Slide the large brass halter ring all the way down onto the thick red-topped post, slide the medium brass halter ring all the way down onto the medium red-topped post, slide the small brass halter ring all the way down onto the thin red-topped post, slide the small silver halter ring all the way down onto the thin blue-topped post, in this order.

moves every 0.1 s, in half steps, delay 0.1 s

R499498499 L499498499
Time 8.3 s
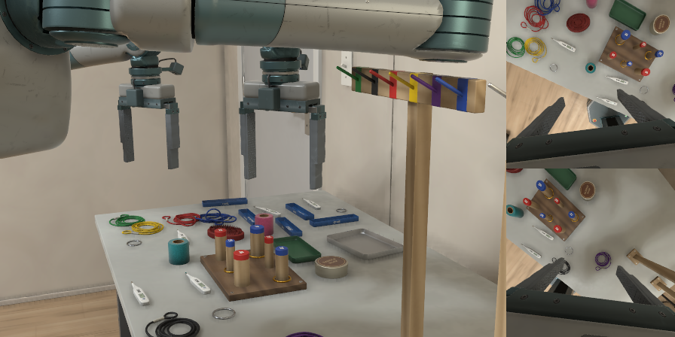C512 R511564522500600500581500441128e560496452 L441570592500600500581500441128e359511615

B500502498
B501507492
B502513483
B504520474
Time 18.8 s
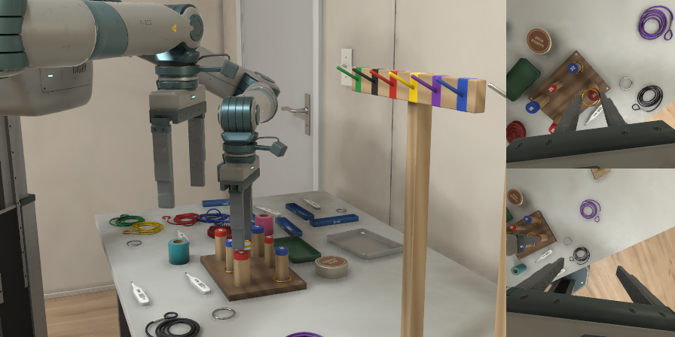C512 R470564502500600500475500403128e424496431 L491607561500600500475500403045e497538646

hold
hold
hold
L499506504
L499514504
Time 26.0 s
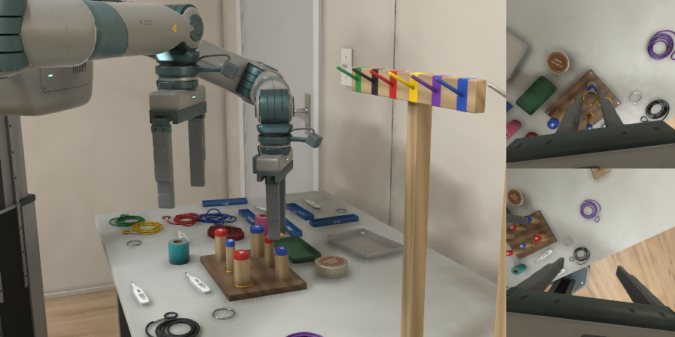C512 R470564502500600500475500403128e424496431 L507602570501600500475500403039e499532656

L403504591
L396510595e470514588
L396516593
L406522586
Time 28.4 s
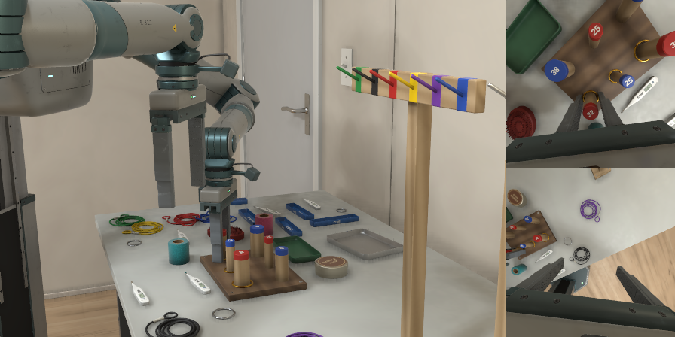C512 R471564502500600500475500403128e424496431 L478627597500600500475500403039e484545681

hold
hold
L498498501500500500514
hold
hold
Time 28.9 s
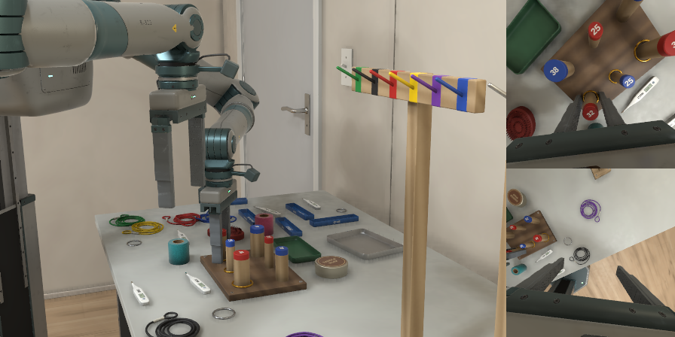C512 R471564502500600500475500403128e424496431 L477628597500600500475500403053e484546681

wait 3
L498490501
L498476501
L499452503
L501430502
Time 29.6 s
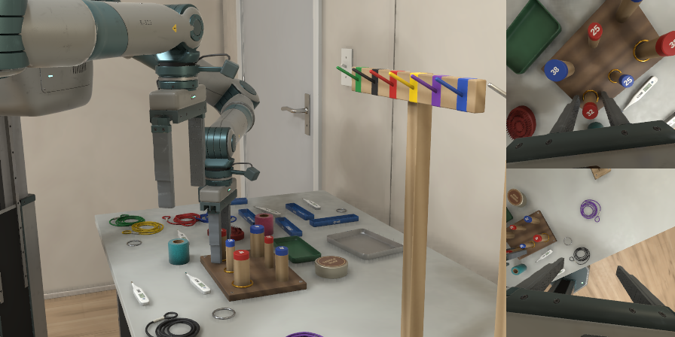C512 R471564502500600500475500403128e424496431 L477626597500600500475500403053e485545681

L500410500
L497400499500500500496
L501402491e532456488
L504412482
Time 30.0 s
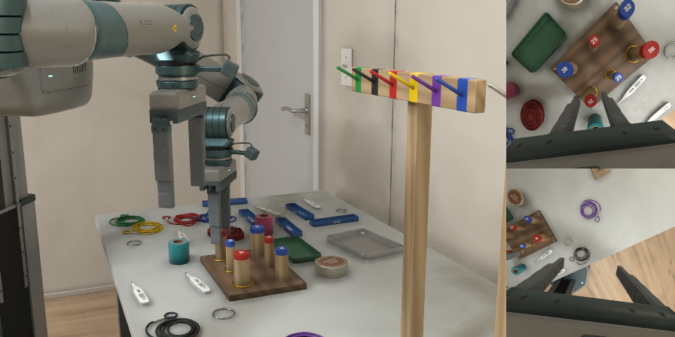C512 R471564502500600500475500403128e424496431 L478614597500600499475499403049e487540681

L514438457
L523464434
L528488419
L529506417
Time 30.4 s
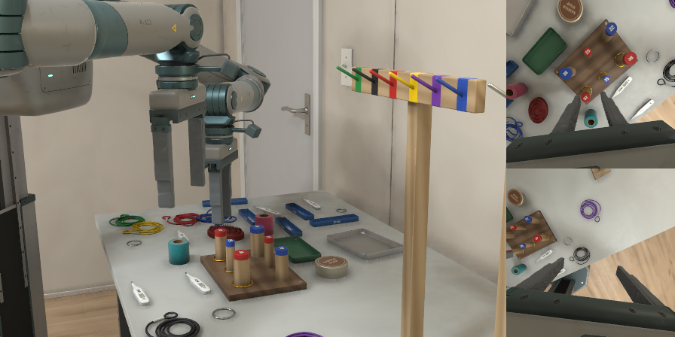C512 R470564502500600500475500403128e424496431 L480602590500600500475500403049e494536672

L523534434
L515562458
L506588481e484536480
L501600496
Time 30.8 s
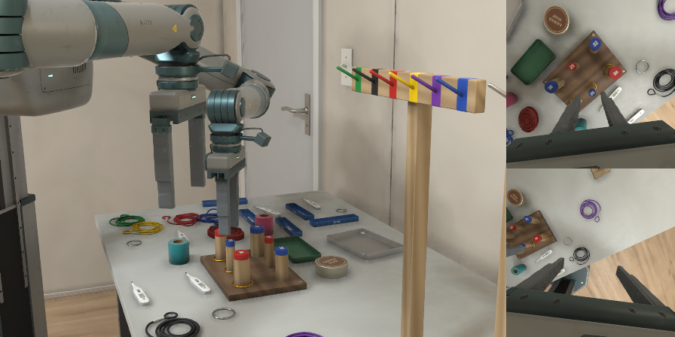C512 R471564502500600500475500403128e424496431 L484607580500600500475500403049e494539664

L500596500499500498500
L499584503
L499562503
L499540503
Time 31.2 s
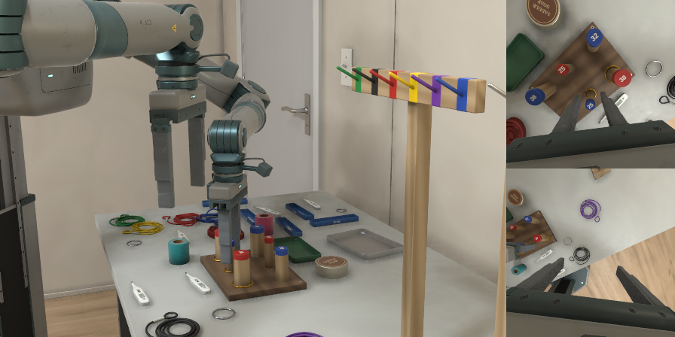C512 R470564502500600500475500403128e424496431 L484624579500600500475500403049e490546663

L498522501
hold
hold
hold
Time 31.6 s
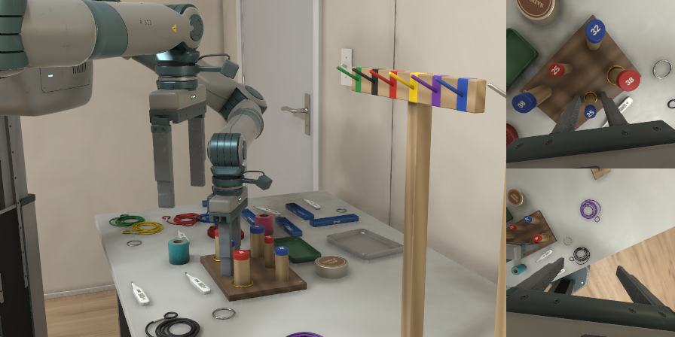C512 R470564502500600500475500403128e424496431 L484628579500600500475500403049e489548663

hold
hold
L499498503500500500477
hold
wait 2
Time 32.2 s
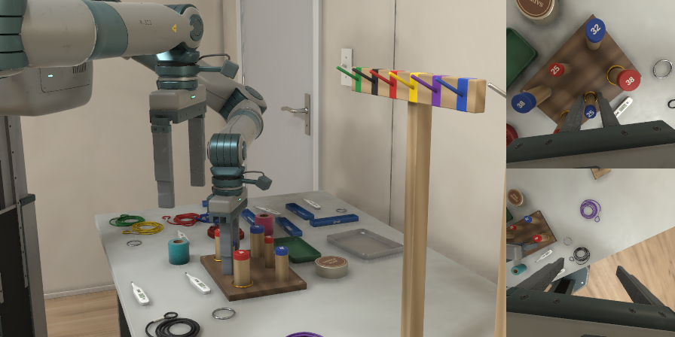C512 R470564502500600500475500403128e424496431 L484628579500600500475500403032e489548663

hold
L498498501500500500493
L498498501500500500504
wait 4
L501488502
L501474502
L499450503
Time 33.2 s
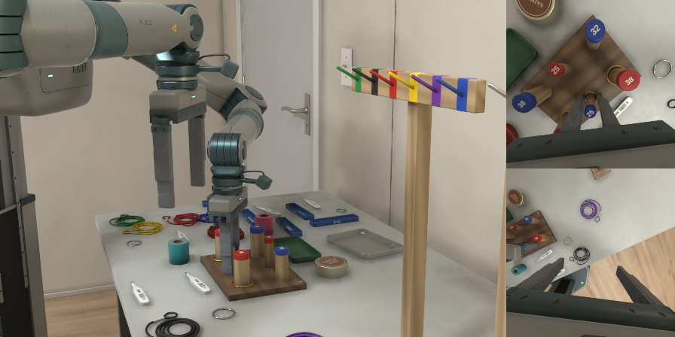C512 R470564502500600500475500403128e424496431 L484626579500600500475500403032e489547663

L498428501
L498410501e526458501
L501398502e530452500
L510404505e530450502
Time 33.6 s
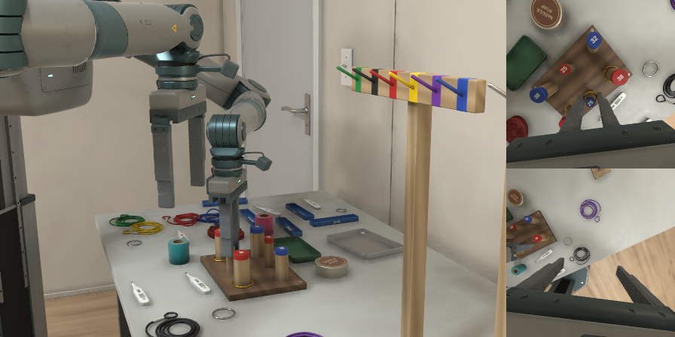C512 R470564502500600500475500403128e424496431 L484615579500600500475500403032e492544663

L524420508
L550456516
L573488520
L587510523
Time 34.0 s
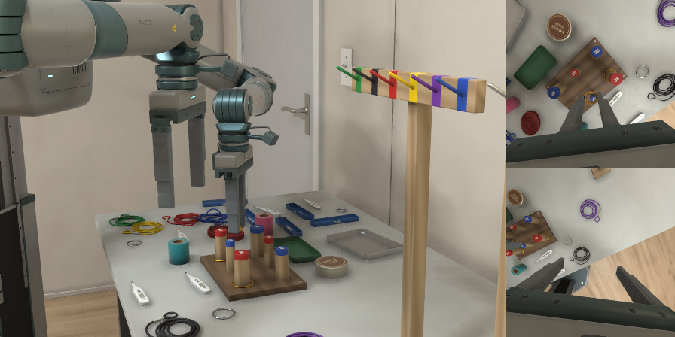C512 R470564502500600500475500403128e424496431 L491604580500600500475500403032e496535665

L585520524
L570518521
L548512514
L527506509
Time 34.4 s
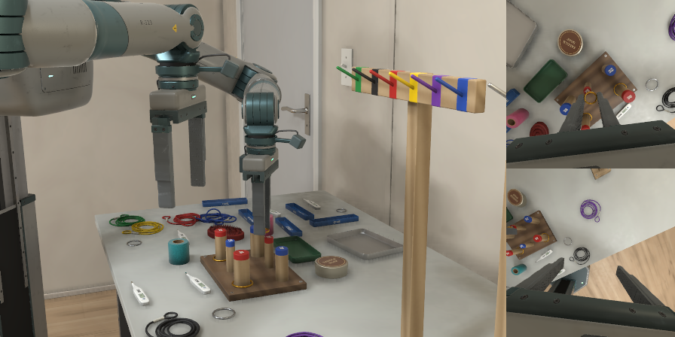C512 R471564502500600500475500403128e424496431 L503607583499600500475500403032e496534667

L512502504
hold
hold
hold
L498506501
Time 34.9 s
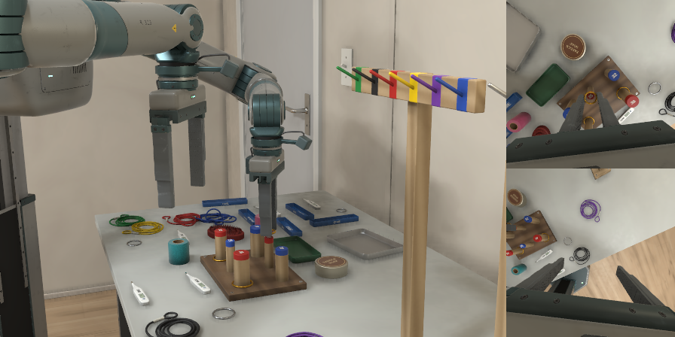C512 R470564502500600500475500403128e424496431 L505608584500600500475500403032e496533668

L498514501
L496524501
L498530501
L499544503
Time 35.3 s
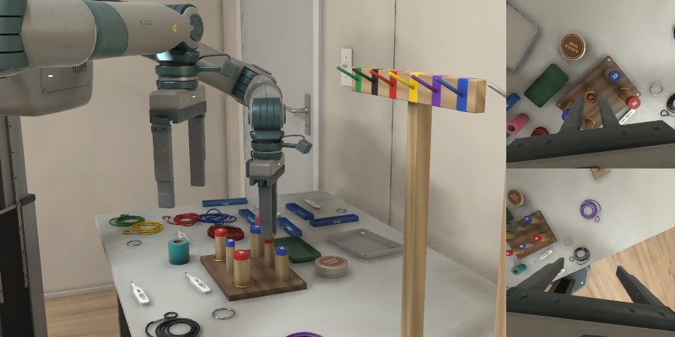C512 R470564502500600500475500403128e424496431 L505610584500600500475500403032e496534668

L499558503e489522493
L499570503e486528492
L498574501e485530488
L498562501
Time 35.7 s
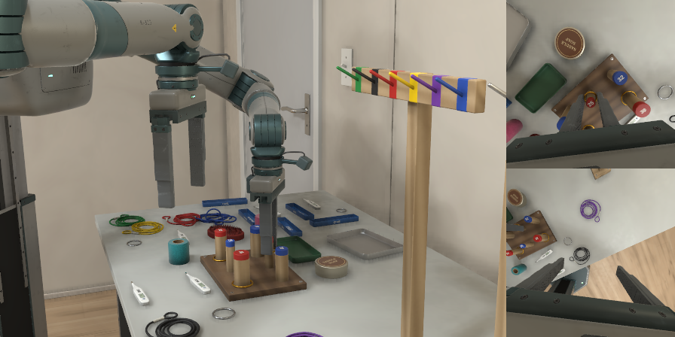C512 R470564502500600500475500403128e424496431 L505622584500600500475500403032e493539667

L498544501499500498500
hold
L499510503
hold
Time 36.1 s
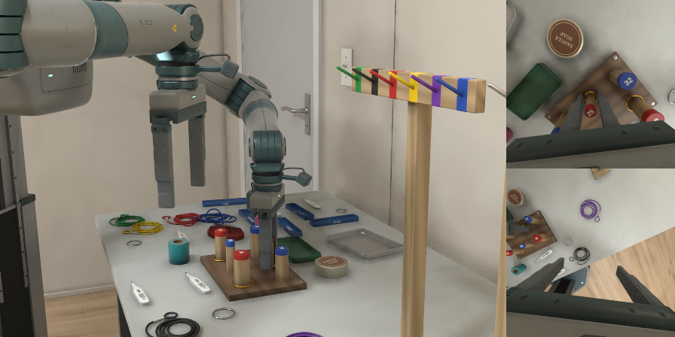C512 R470564502500600500475500403128e424496431 L505627584500600500475500403032e492542666

hold
hold
L498498501500500500514
hold
hold
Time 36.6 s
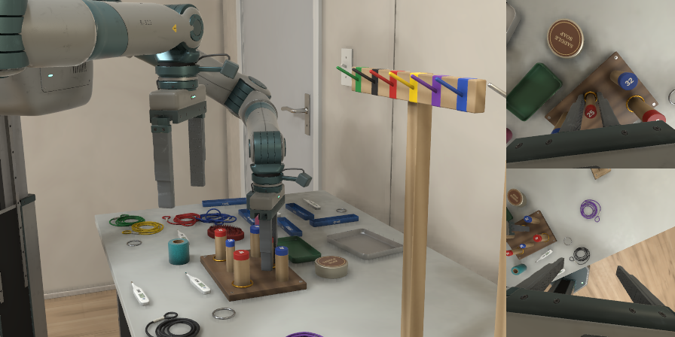C512 R471564502500600500475500403128e424496431 L505628584500600500475500403045e492542666

hold
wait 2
L498486501
L498472501
L499446503
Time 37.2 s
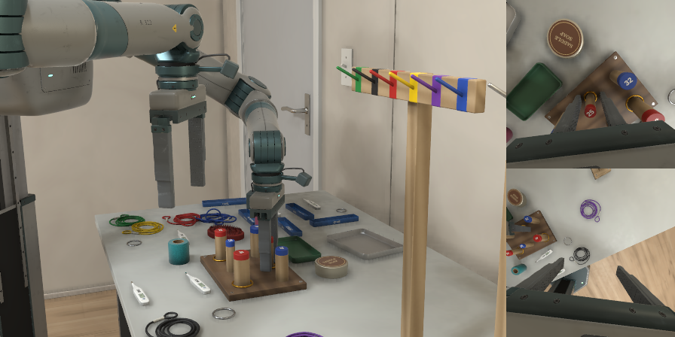C512 R471564502500600500475500403128e424496431 L505626584500600500475500403046e492541666

L499422503
L499402503
L499394504500500500503e525450510
L504400516e521448518
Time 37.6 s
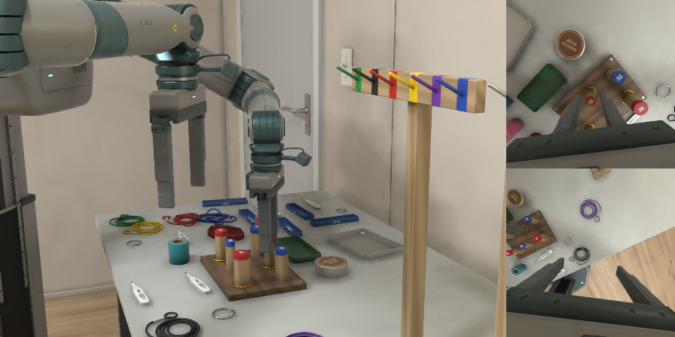C512 R471564502500600500475500403128e424496431 L505614584501600500475500403046e494538668

L512418534e514452533
L525448563e501460555
L537472589
L546490613
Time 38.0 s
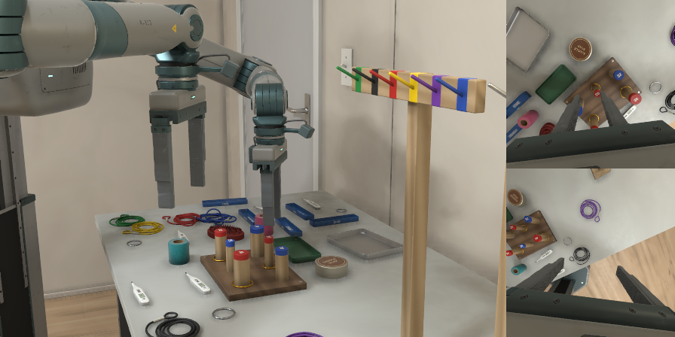C512 R470564502500600500475500403128e424496431 L508602590501600500475500403049e497530673

L552494624
L554498631
L557498633
L557498633e463464584
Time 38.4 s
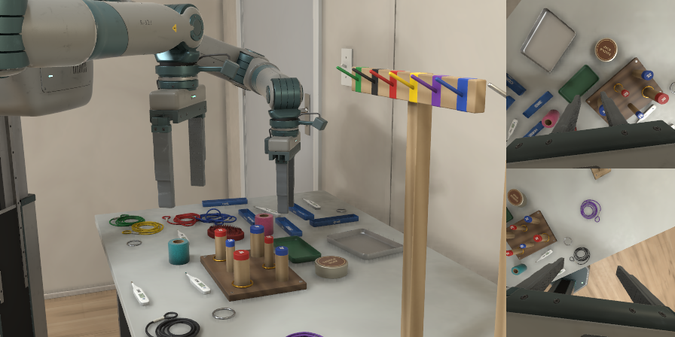C512 R471564502500600500475500403128e424496431 L517601609500600500475500403049e492525688

L557498633e462464578
L554498631e462466571
L555498633e462470565
L555498633e464472558
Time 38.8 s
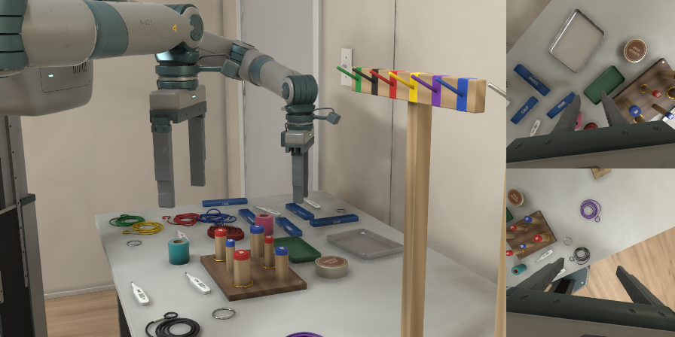C512 R471564502500600500475500403128e424496431 L526602631500600500475500403049e485519702

L557496633
L557496633
L556496631
L554498631
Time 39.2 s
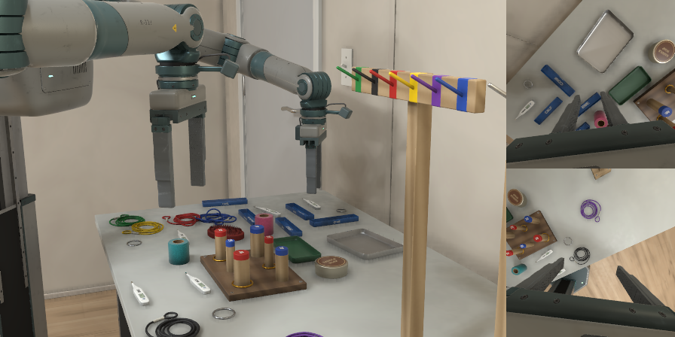C512 R471564502500600500475500403128e424496431 L536601652500600500475500403049e479515712

L554498631
L555498633
L556498631e495488508
L556504631e504494499
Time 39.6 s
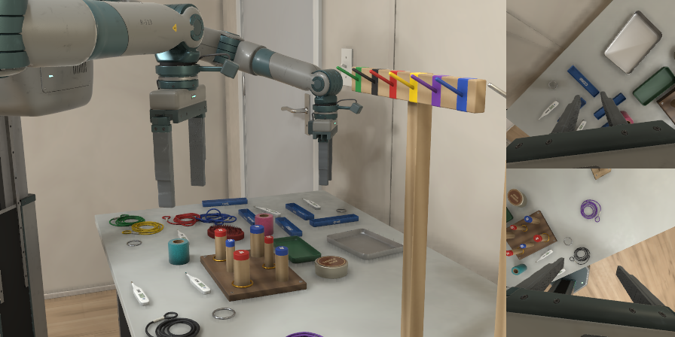C512 R471564503500600500475500403128e424496431 L546602674500600499475499403049e475512717

L556512629e509500490
L550536620e518516479
L543560606
L531582578
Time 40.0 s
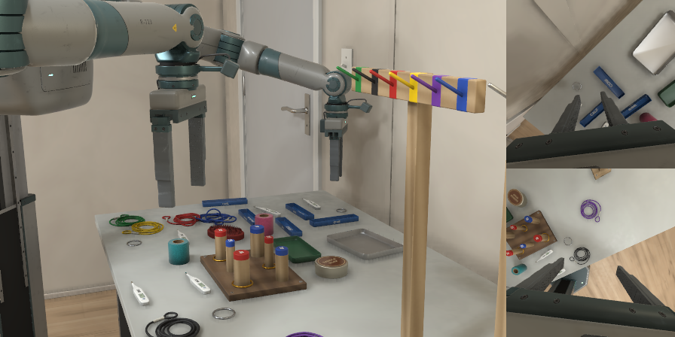C512 R471564503500600500475500403128e424496431 L556607696500600499475499403049e477513715

L520588548
L509576524
L502556510
L499532503
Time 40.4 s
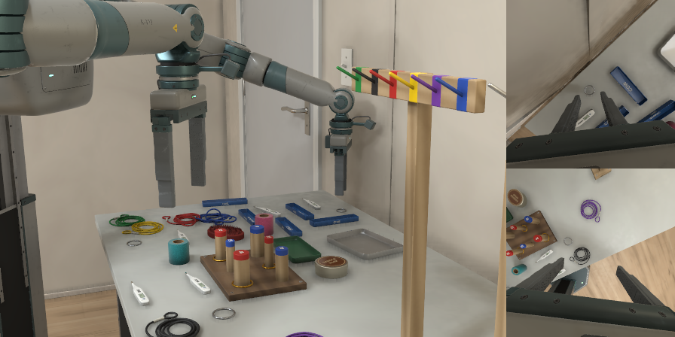C512 R471564503500600500475500403128e424496431 L559619703500600499475499403049e479519710

hold
hold
hold
hold
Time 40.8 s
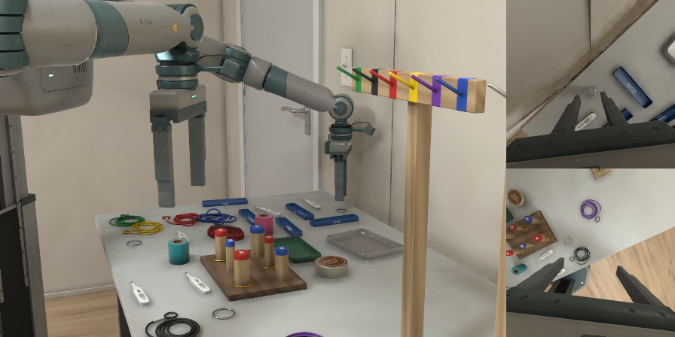C512 R471564503500600500475500403128e424496431 L559622703500600500475500403049e480521709

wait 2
L499496496
hold
L498494494
hold
L497496499
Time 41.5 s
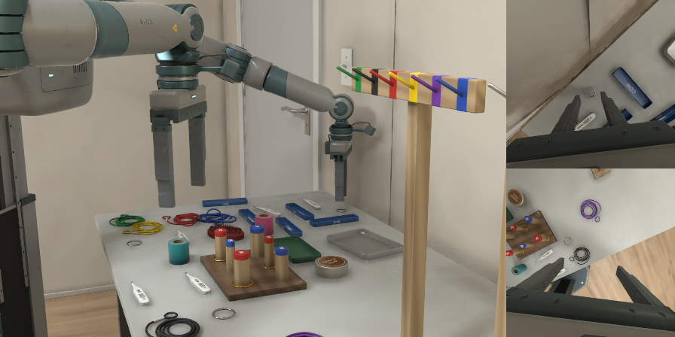C512 R471564503500600500475500403128e424496431 L559622703500600500475500403049e480521708

hold
hold
L497504499
L498512501
L500528500
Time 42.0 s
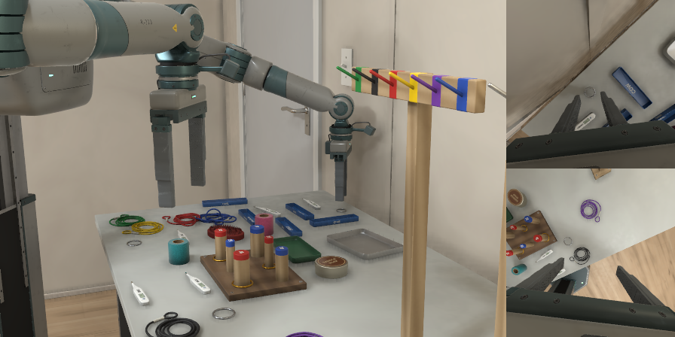C512 R471564503500600500475500403128e424496431 L559622703500600500475500403049e480521708

L501538502
L500542500
L498538501
L496530501
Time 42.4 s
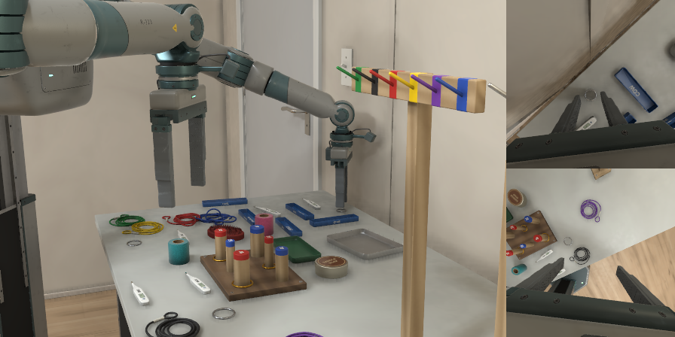C512 R471564503500600500475500403128e424496431 L559627703500600500475500403049e481525705

L496520499
L497510499
hold
L497502499
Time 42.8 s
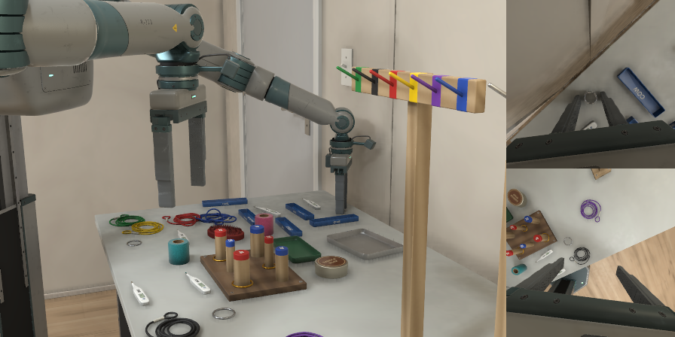C512 R470564503500600500475500403128e424496431 L559631703500600500475500403049e482527702

hold
hold
L497500499
L497496499500500500477
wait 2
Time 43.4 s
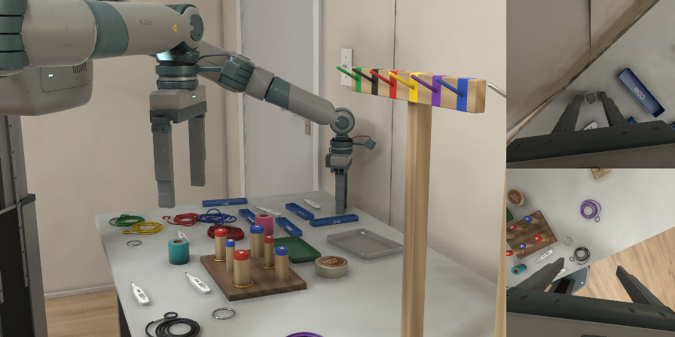C512 R471564503500600500475500403128e424496431 L559631703500600500475500403049e482527702

hold
hold
hold
hold
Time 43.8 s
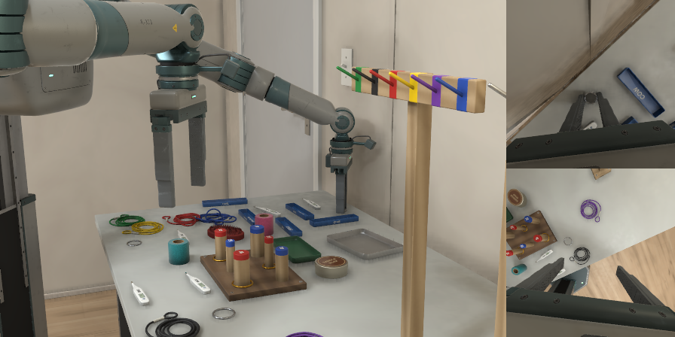C512 R471564503500600500475500403128e424496431 L559631703500600500475500403032e482527702

hold
L497496499500500500493
L497496499500500500504
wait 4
L497488499
L497474499
L498446501
L496420499e493454534
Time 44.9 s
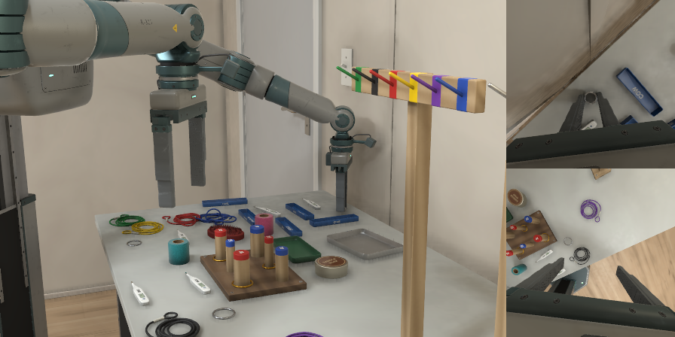C512 R471564503500600500475500403128e424496431 L559629703500600500475500403032e481526703

L493394494e489440545
L486380484e484436549
L473384461e477440549
L459398434
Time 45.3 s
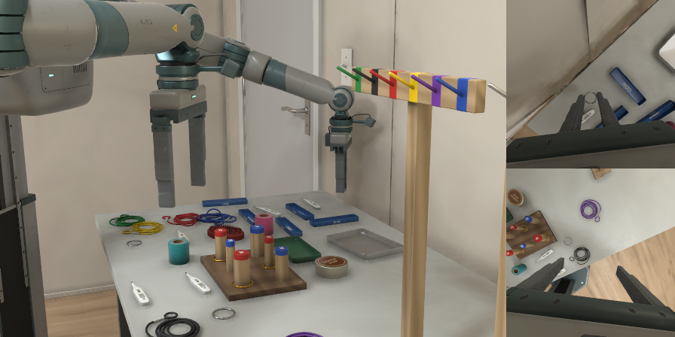C512 R471564503500600500475500403128e424496431 L558611701501600500475500403032e478515713

L444430410
L433456392
L428480384
L426492378
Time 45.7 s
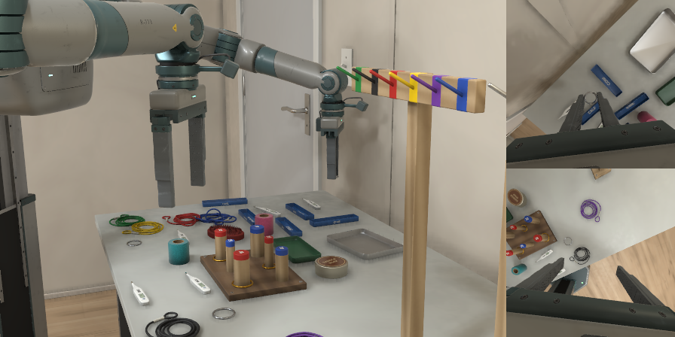C512 R471564503500600500475500403128e424496431 L550602688501600501475501403032e474511718

L426498378
L424500379e509508490
L424500379
L426498378
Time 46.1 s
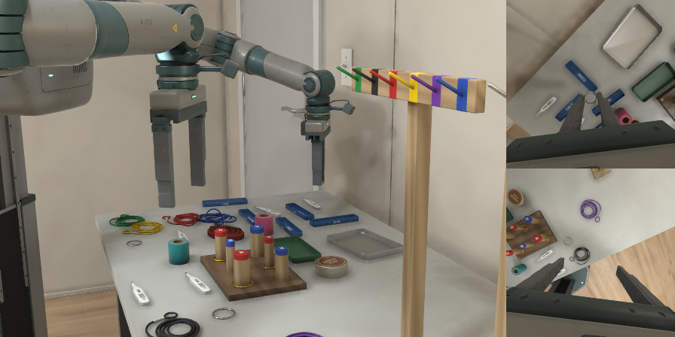C512 R471564503500600500475500403128e424496431 L538602668501600501475501403032e473511719

L426498378
L426500378
L426500378
L426500378
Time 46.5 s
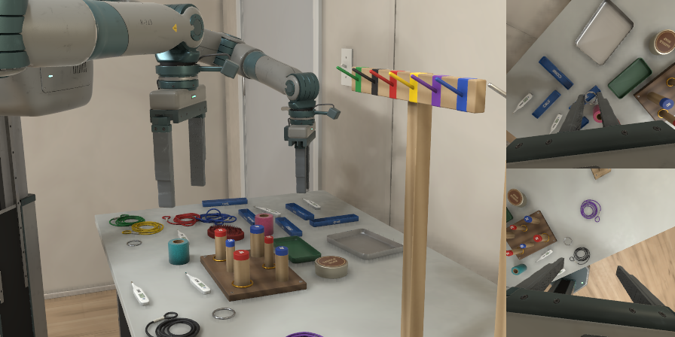C512 R471564502500600500475500403128e424496431 L526602649500600500475500403032e476514716

L426498380e540526445
L426498380
L426498380
L426500380
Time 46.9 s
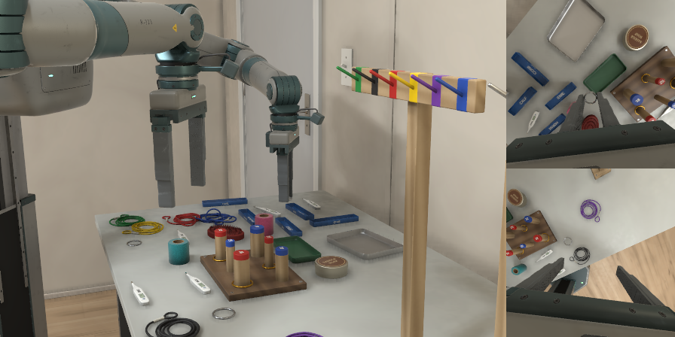C512 R471564502500600500475500403128e424496431 L515602629500600500475500403032e481519708

L426500380
L426500380
L426500380
L425502381e538542395
